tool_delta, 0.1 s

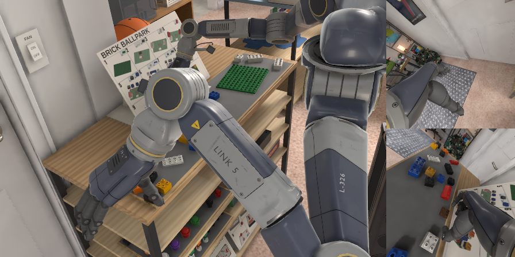R -105 697 1116, 1 100 0, -63 0 -78, 39, tips 15 10 117, 15 83 118, 6 43 74, -10 40 66, -21 39 60. L -155 460 395, 0 100 0, 95 0 31, 96, tips 15 12 123, 21 -106 124, 4 -106 125, -13 -107 122, -28 -104 102. Base. Camera 755, -5 60 80, 100 9 0

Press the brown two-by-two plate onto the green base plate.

R498519512500499497491t501507493i501495496m500500500r500500500l500500500 L500500500
